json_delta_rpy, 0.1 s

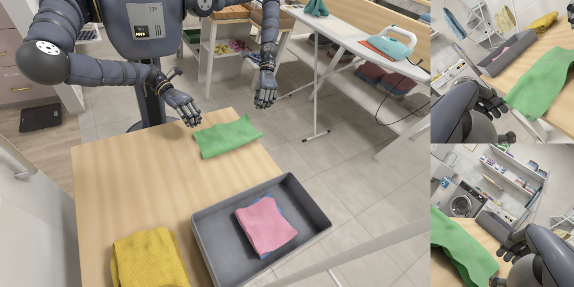R 457 51 874, 53 25 -81, 76 29 59, 30, tips 15 24 124, 21 69 125, 4 69 125, -13 70 121, -28 72 109. L 444 348 867, 27 -24 -93, -86 37 -34, 30, tips 15 -24 125, 21 -69 126, 4 -69 126, -13 -70 122, -28 -72 109. Base. Camera 926 -158 1389, -52 36 -77, 44 89 12

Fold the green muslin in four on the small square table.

{"right": {"position": {"x": 0.0, "y": 0.0, "z": 0.4}, "rotation": {"roll": -0.1, "pitch": 0.0, "yaw": 0.1}, "grip": 0.32}}
